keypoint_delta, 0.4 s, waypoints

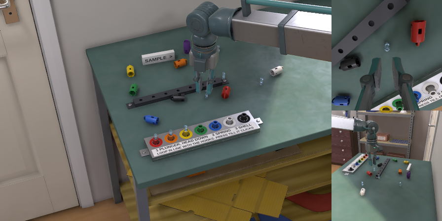R 60 1005 1205, 0 100 1, 95 0 -31, 17. Base. Camera 1059, -3 67 74, 100 5 0

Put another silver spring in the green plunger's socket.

R506504518500500500500500500 B499500500
